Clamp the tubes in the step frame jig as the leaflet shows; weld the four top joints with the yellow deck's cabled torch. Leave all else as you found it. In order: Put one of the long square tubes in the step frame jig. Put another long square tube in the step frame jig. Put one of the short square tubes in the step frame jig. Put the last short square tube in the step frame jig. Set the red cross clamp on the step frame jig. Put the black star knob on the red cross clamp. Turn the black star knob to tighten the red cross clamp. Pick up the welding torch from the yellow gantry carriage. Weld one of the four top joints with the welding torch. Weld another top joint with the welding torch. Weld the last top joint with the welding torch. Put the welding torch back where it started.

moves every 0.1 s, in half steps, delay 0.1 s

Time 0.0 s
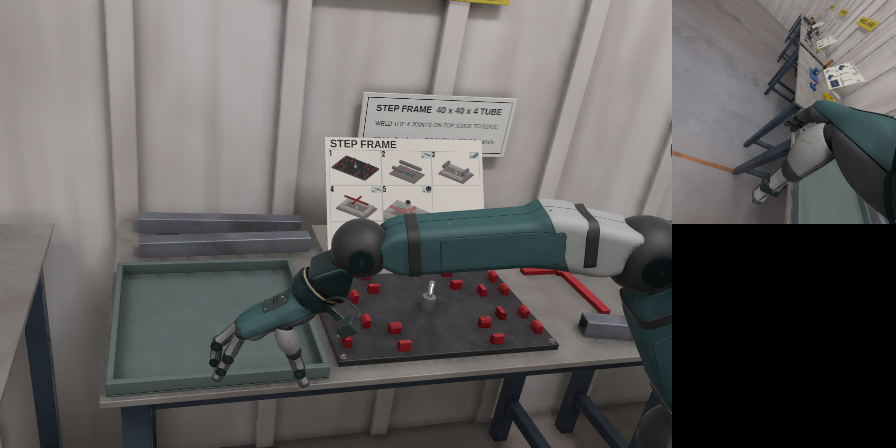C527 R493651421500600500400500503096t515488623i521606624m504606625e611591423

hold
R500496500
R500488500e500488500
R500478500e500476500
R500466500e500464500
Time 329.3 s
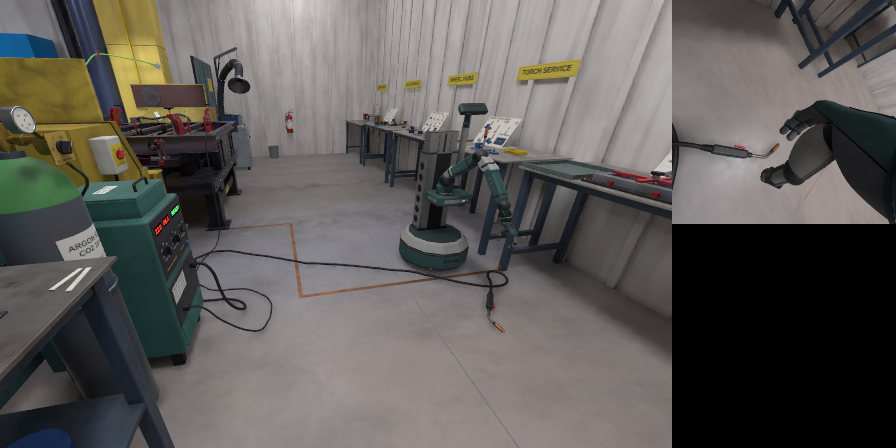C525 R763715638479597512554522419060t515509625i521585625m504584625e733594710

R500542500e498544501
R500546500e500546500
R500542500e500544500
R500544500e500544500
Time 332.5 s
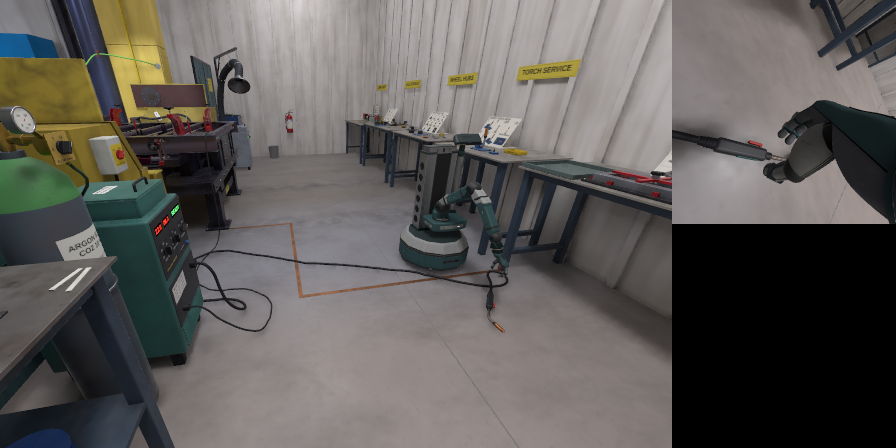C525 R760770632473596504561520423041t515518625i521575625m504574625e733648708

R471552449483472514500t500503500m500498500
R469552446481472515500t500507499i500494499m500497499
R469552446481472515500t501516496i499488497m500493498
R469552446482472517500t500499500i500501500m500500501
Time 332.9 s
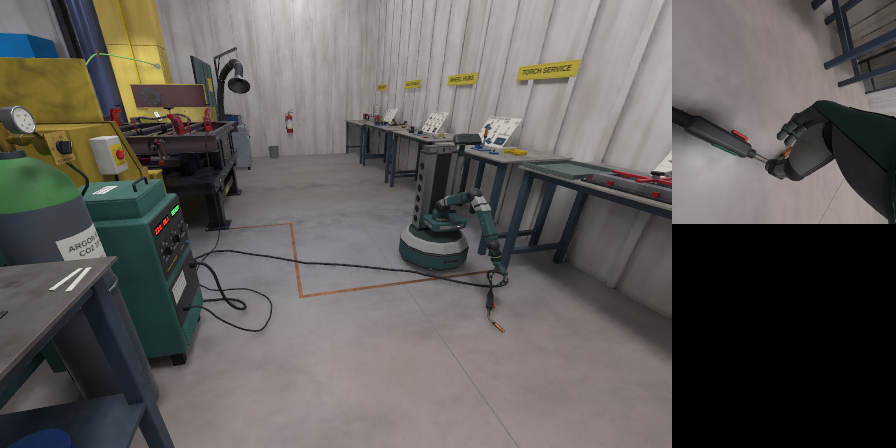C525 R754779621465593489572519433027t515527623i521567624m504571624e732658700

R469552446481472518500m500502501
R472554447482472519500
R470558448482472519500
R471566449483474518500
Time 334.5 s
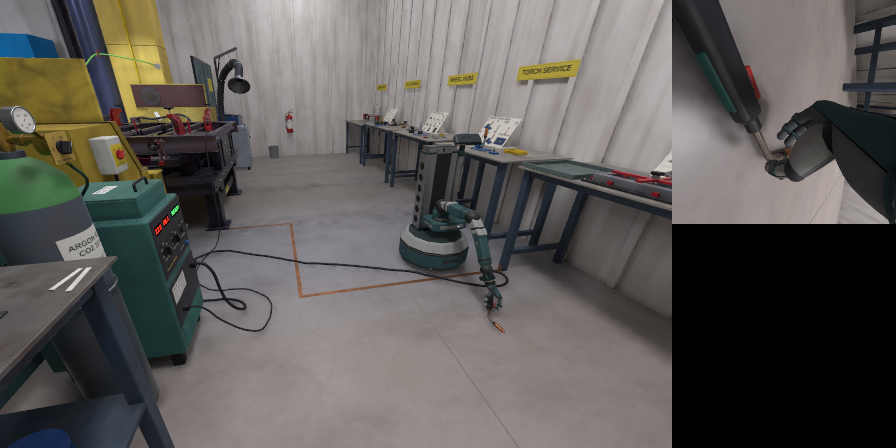C525 R744811603455579459585524453036t515521624i521572625m504573625e730691688

hold
hold
R501510502494498499500
R501520502488496501500
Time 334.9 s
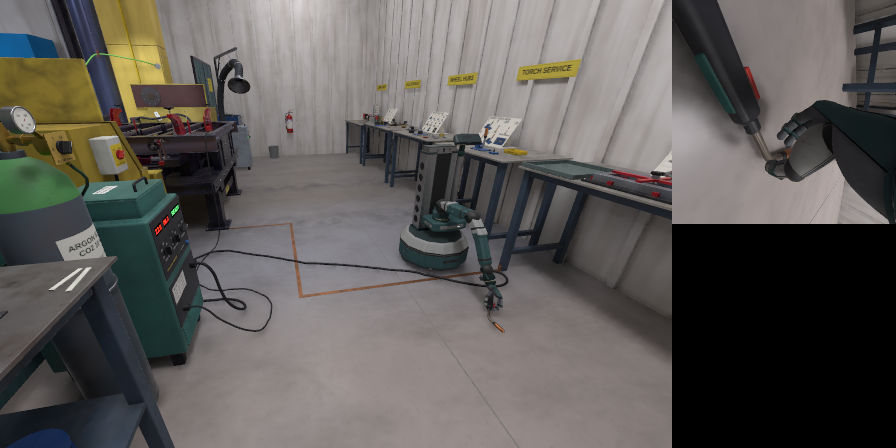C525 R745811603455579458585524453036t515521624i521572625m504573625e730691688

R501530504486496500500
R502532503483496499500
R501532504486496500500
R501526502490498499500
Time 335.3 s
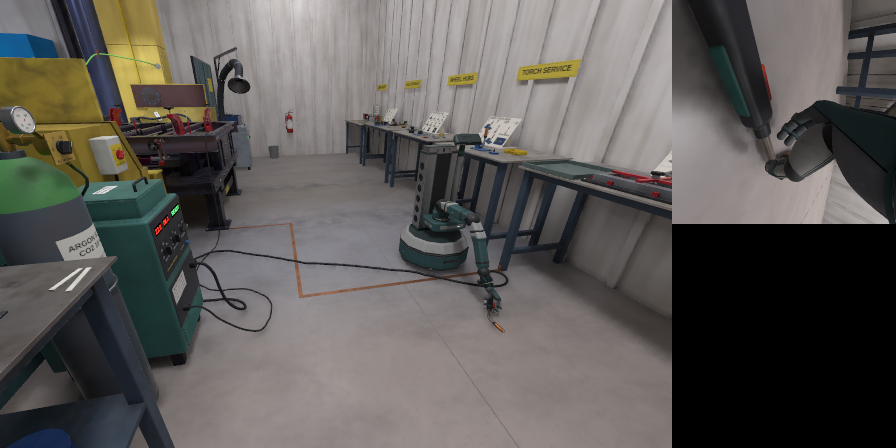C525 R745817603456574449586518453036t515521624i521572625m504573625e730697688

R501524502
R501522502497500499500
R500514500
hold
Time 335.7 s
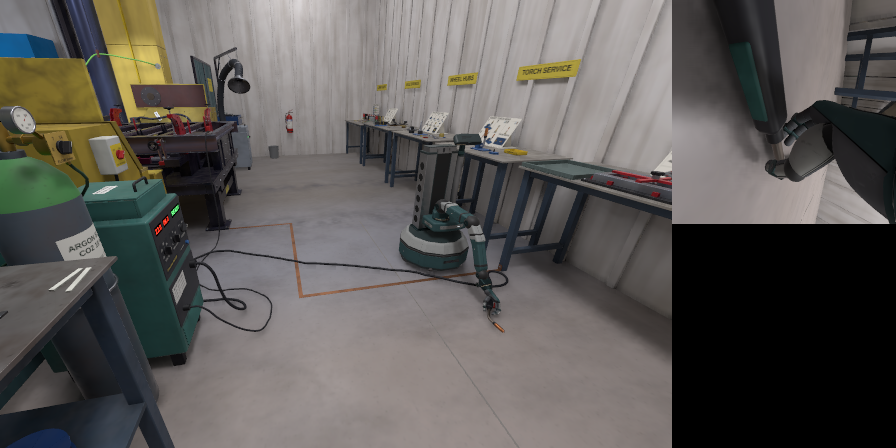C525 R745822603457573447587517453036t515521624i521572625m504573625e730701687

hold
hold
Rt500505500i500496500m500495500
hold
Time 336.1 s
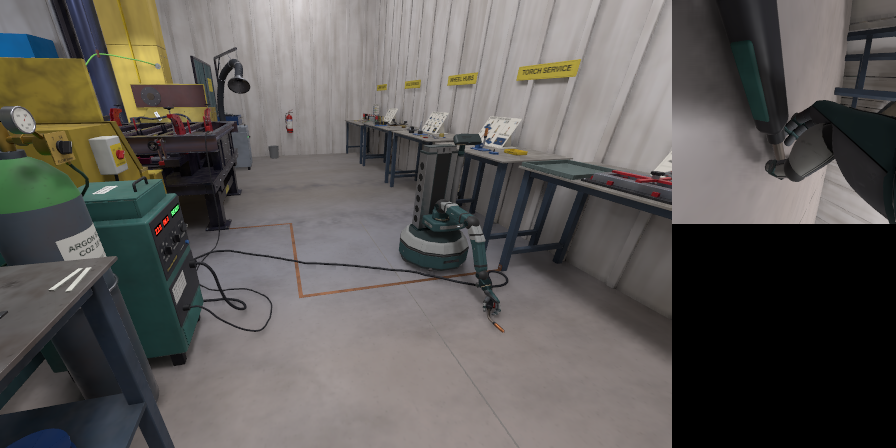C525 R745822603457573447587517453031t515524624i521570625m504570625e730701687

Rt500505500i500496500m500495500
Rt500504500i500496500m500495500
Rt500504500i500496500m500495500
Rt500504500i500496500m500495500
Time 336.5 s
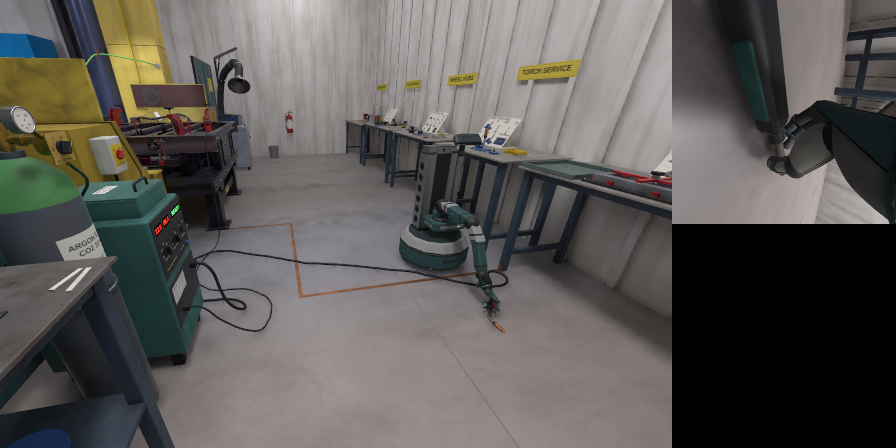C525 R745822603457573447587517453020t515529624i521565625m504564625e730701687

Rt500504500i500496500m500495500
Rt500504500i500496500m500495500
Rt500504500i500496500m500495500
Rt500502500i500496500m500499500
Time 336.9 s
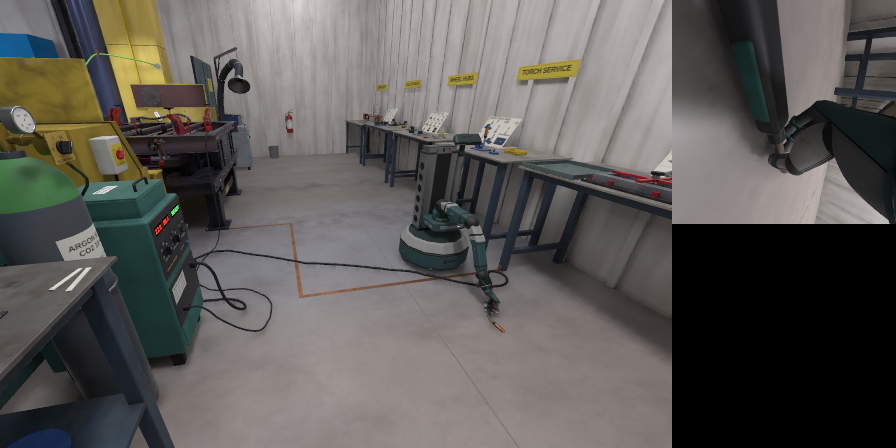C525 R745822603457573447587517453013t516532625i521561625m504559626e730701687

Rt500499500i500496500
Ri500495500
Rt501512497i499495498m500495498
Rt502523492i499488494m500492496
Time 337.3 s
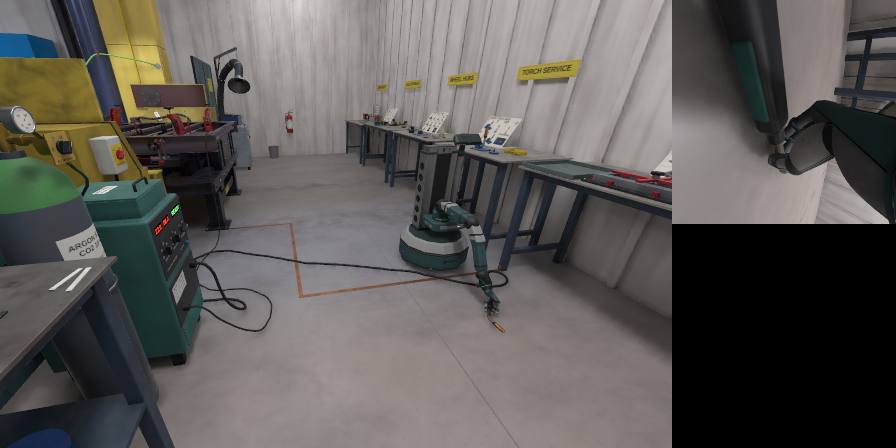C525 R745822603457573447587517453010t516533624i521558625m504559625e730701687

Rt502523491i499487494m501491496
Rt502520493i499488495m501492497
hold
hold
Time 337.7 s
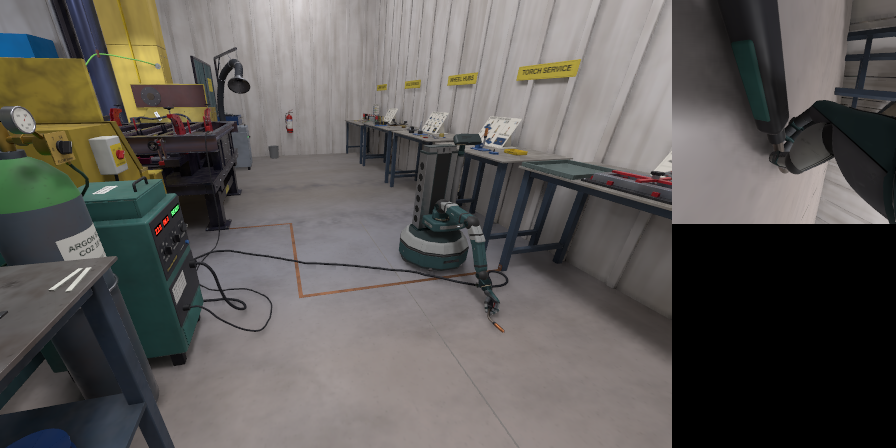C525 R745822603457573447587517453009t516534624i521558625m504558625e730701687

hold
hold
hold
hold
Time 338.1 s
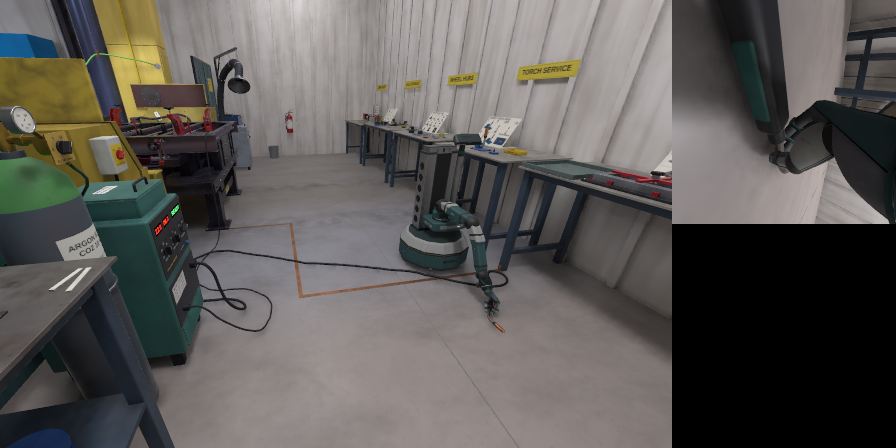C525 R745822603457573447587517453009t516534624i521558625m504558625e730701687

hold
hold
R497488502503504498500
R492480506508508494500
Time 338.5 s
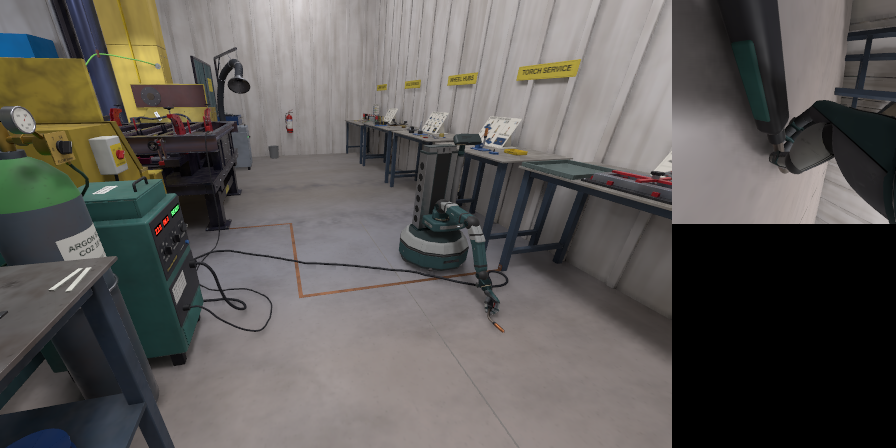C525 R745821604457573448586517452009t516534624i521558625m504559625e730700687

R483476511512514492500t502521492i500487495m500491496
R475476517514518488500t503524490i500485494m500490495
R469480523513522487500t504526489i499483493m500488495
R466484525512524485500t504527488i498482492m501487494
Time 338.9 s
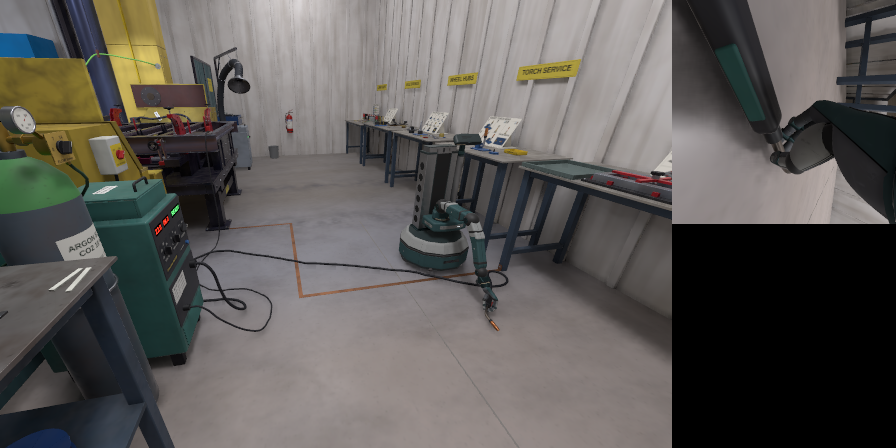C525 R740817607457581460581516444009t514536624i522558625m503560626e728693687

R464488526512526485500
R464488526512526485500t506526489
R465492530512526485500
R467492534510526486500
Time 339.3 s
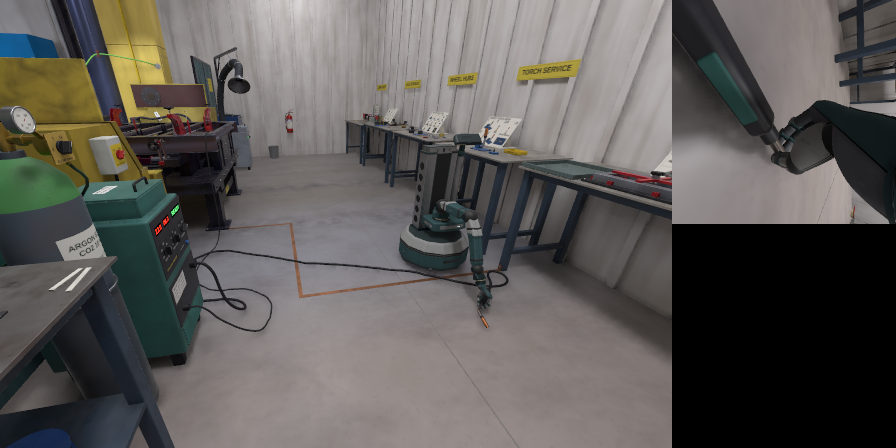C525 R732816614459588474571513431009t513535624i522559625m504560626e724688687

R467496536507526486500
R467496536507526486500
R468498538507526486500
R470496541506526484500t508527488
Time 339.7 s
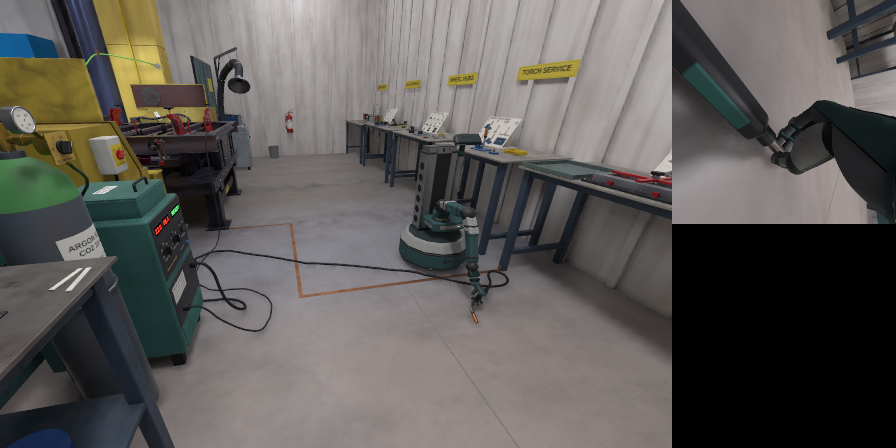C525 R726816622465593486559510420009t513535624i522558625m504560626e720683688

R469496544505528485500
R471498548505528485500
R473498546505528485500
R474498548505526485500
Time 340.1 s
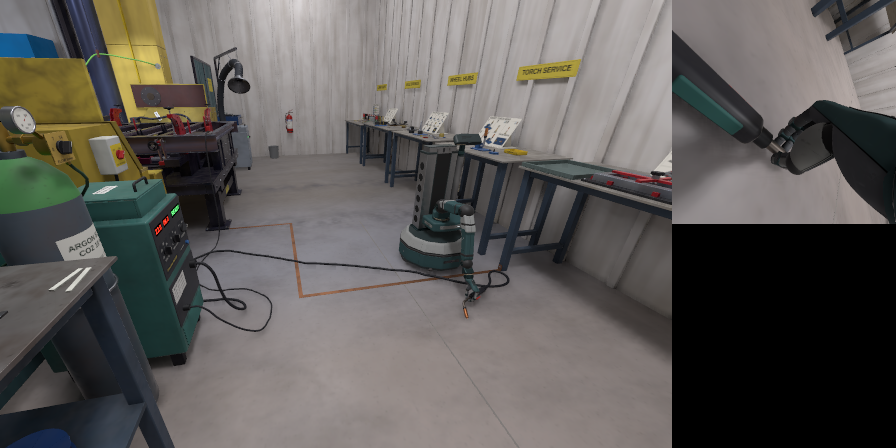C525 R719816633474597496541507409010t512534624i522558625m504560626e716679688

R476498551502526484500t509528488
R478500553502528484500
R480502554502528484500
R482502553502526484500t510529487i499484493m500486493
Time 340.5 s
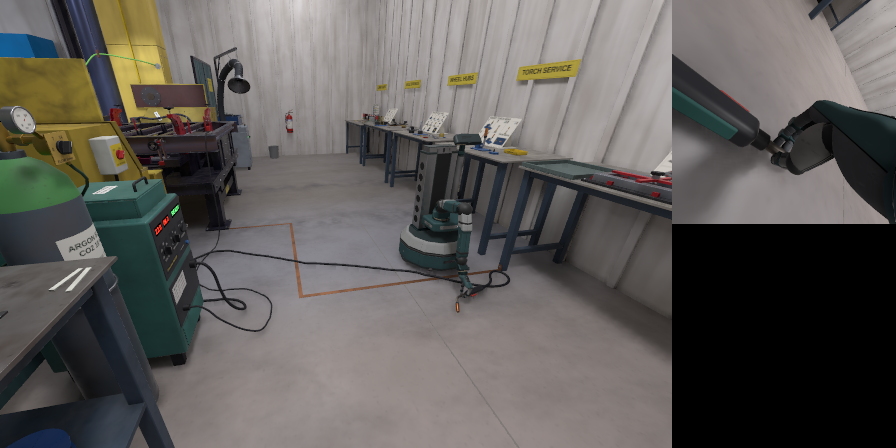C525 R716816642483599500526504403010t512534624i521557625m504560626e713676689

R483504554499526484500
R486506555499526484500
R489510555499526484500t511529487m501485493
R488514551499524484500t503519491i498489495m501492497
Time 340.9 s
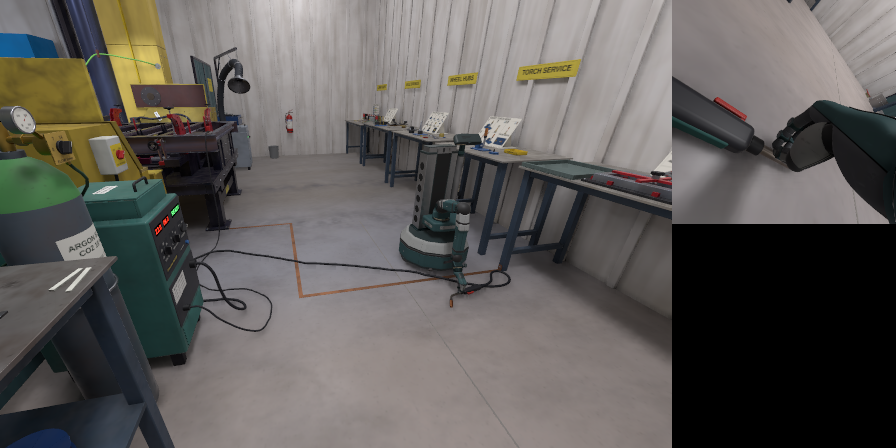C525 R714817655496600501506501400000t516546620i523553623m504549621e710676689

R491522542499520488500
R495524529499514491500t499494504i498501502m500503504
R498516516t500495504m499501504
Rt500497503i499498501
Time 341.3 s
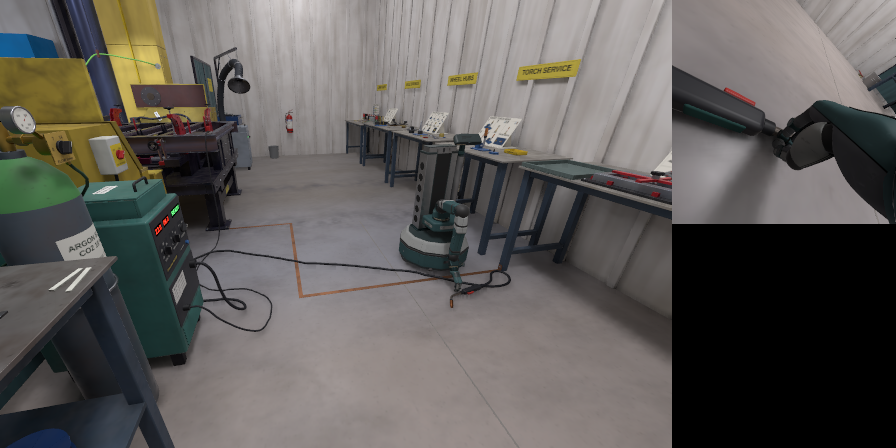C525 R713821660501600500497500400000t515543623i521554625m504551625e709680688

Rt501501500i499498499m500501500
R500492500t501505498i500497498m500500499
R499472503t500493501i500508501m500510501
R500450507501498502500t500475502i501523502m500522502
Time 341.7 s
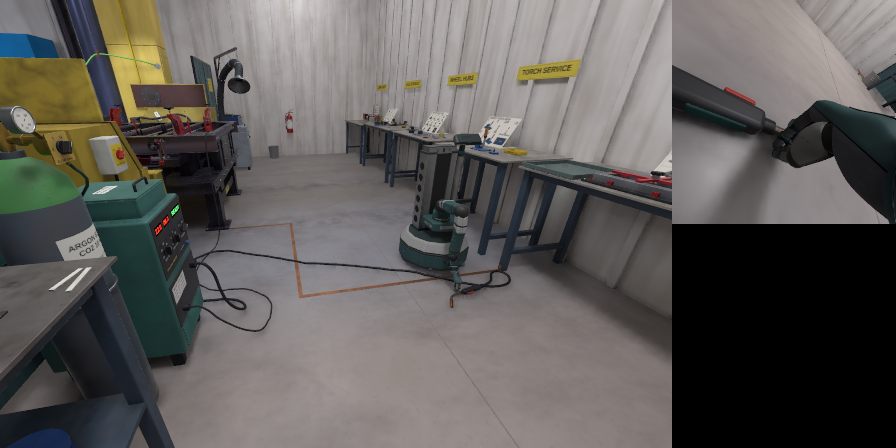C525 R713819660501600500498500400000t515542624i521555625m504554625e709678688

R504432509504490507500t500469501i500526501m500531500
R510430508508480512500t500474499i499519499
R513446506510472515500i499512499m500513499
R515466505512468518500
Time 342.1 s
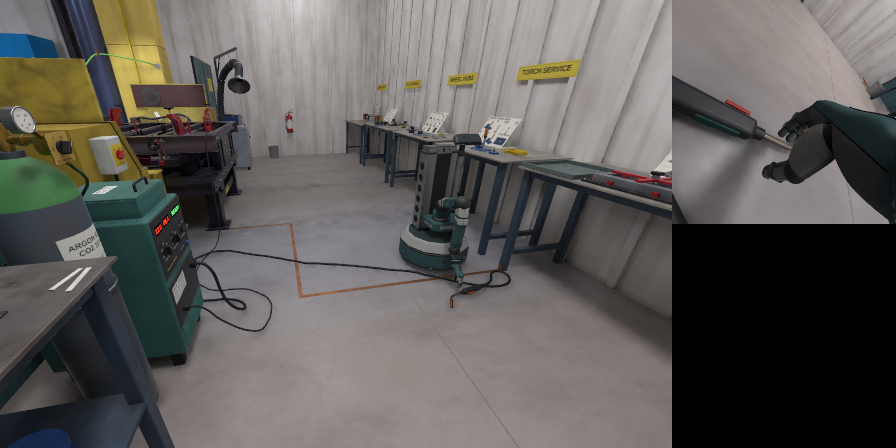C525 R714806662494600504510504401058t515510624i521582626m504584625e711664694

R517478503514466517500
R518482502514466517500
R518486502511466517500
R518488502511466517500
